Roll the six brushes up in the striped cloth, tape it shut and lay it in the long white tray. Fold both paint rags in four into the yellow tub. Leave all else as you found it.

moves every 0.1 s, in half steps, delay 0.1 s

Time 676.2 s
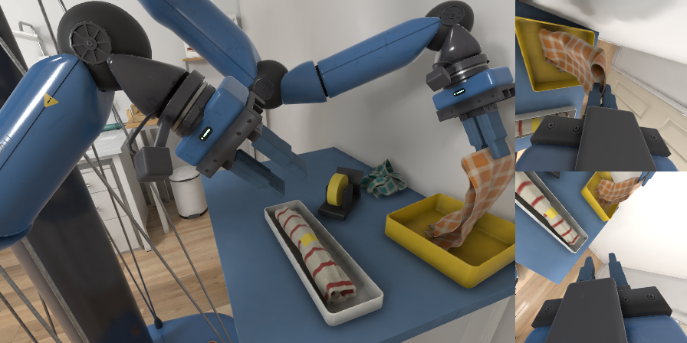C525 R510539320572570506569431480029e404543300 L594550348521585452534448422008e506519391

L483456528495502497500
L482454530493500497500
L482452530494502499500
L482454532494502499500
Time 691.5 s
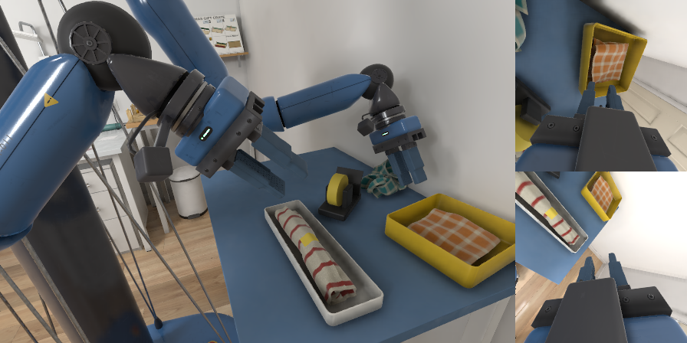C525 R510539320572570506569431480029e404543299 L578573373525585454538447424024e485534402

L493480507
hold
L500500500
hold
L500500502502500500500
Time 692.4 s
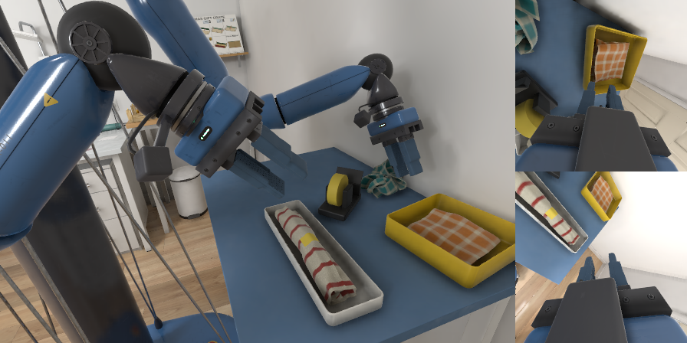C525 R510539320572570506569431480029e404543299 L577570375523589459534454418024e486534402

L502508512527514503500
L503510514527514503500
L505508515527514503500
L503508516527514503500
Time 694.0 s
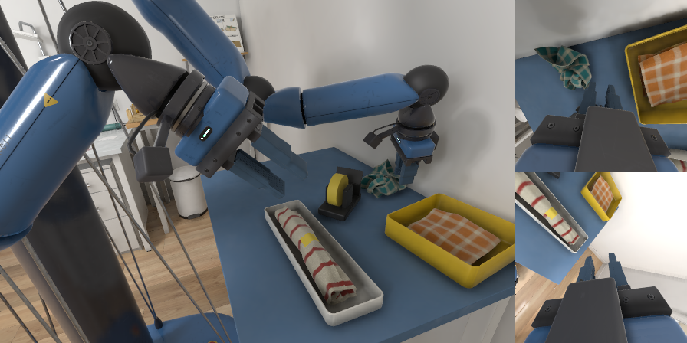C525 R510539320572570506569431480029e404543299 L583581391512594531494532405021e498525391

L511520524521510502500
L513522526520510500500
L514522528520512500500
L514524528521512502500
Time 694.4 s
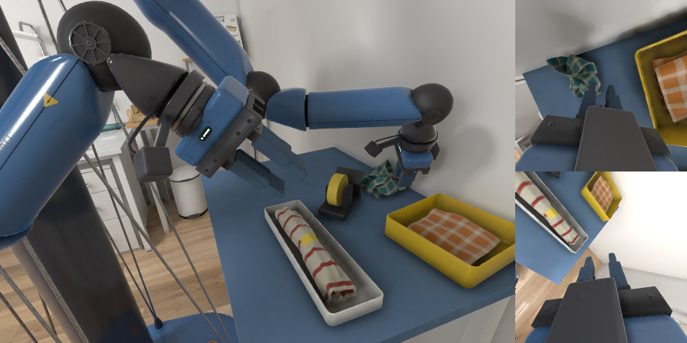C525 R510539320572570506569431480029e404543299 L585585396514588545485547413021e500523389

L516524527519510502500
L513524526516510501500
L508514517510508500500
hold
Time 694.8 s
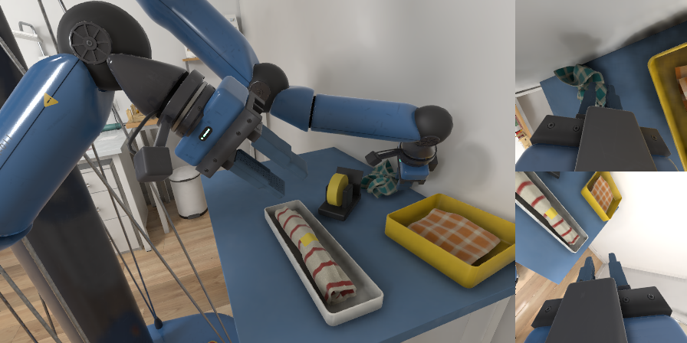C525 R510539320572570506569431480029e404543299 L588591402517581556477558422021e504520388

L500498500502500500500
hold
hold
hold
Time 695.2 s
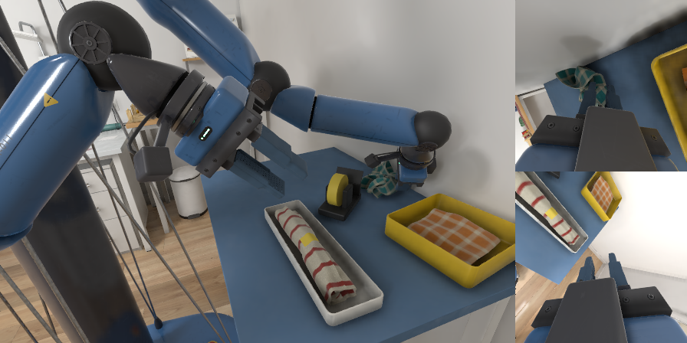C525 R510539320572570506569431480029e404543299 L589591403518580558476560424021e505519388

hold
L500500500
L502500500
hold
hold
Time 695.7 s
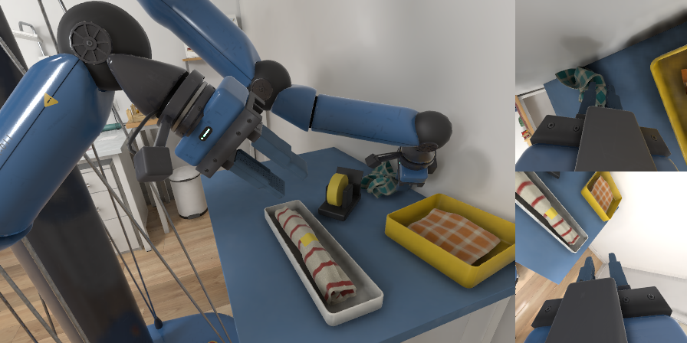C525 R510539320572570506569431480029e404543299 L589591403518580558476560424021e505519388

hold
L501510506
L502520510
L502520512
L502518512
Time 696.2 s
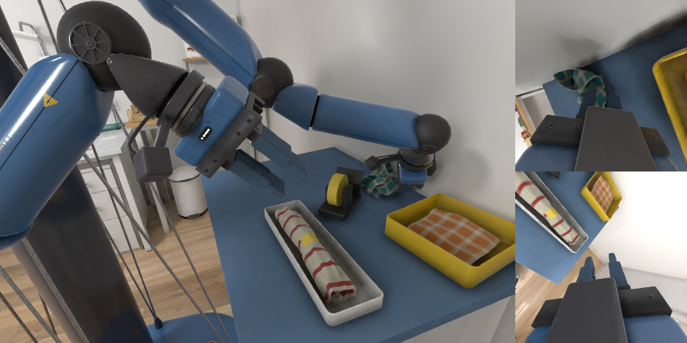C525 R510539320572570506569431480029e404543299 L589594404518580558476560424021e507517388

L504514511
L504510509
L502506510
L502504512
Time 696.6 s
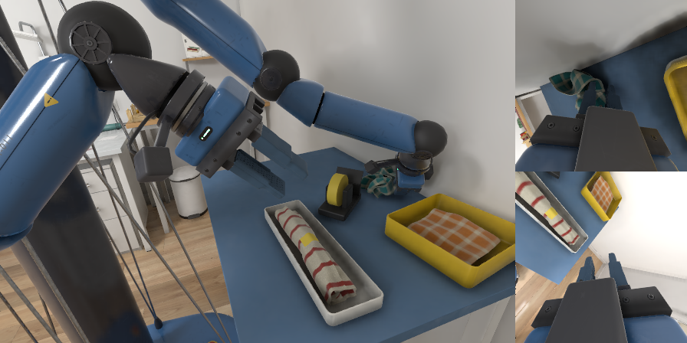C525 R510539320572570506569431480029e404543299 L590597406518580558476560424021e510514388

L502502512
L504500509
hold
hold
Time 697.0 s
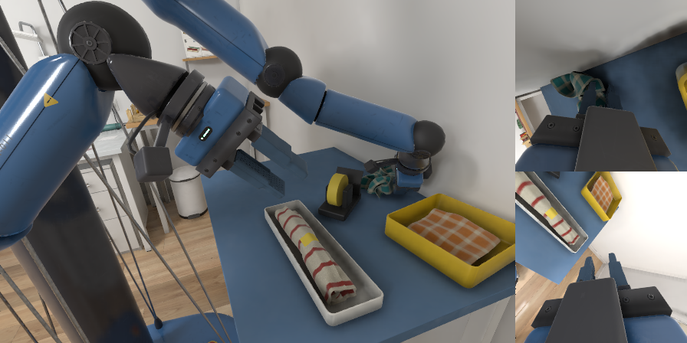C525 R510539320572570506569431480029e404543299 L591598409518580558476560424021e511513389

hold
hold
L500498502492500502500
L500498502486500501503
L500498502484500501500
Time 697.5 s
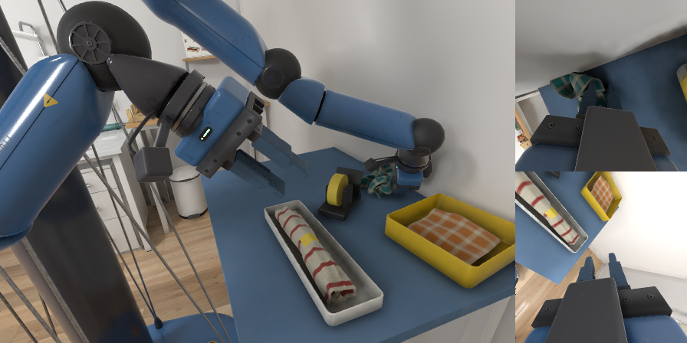C525 R510539320572570506569431480029e404543299 L591597409517582554476557421021e511514390

L500498500484500501500
L500500500484500501500
L500500500484500501503
L498500500484500501500
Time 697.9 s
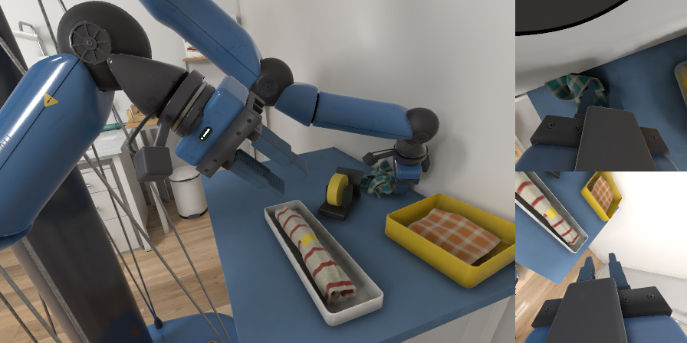C525 R510539320572570506569431480029e404543299 L591597409517588544476547415025e507518394

L498500500486502501500
L500500500486502501500
L500502500484500501500
L500500500486500501500
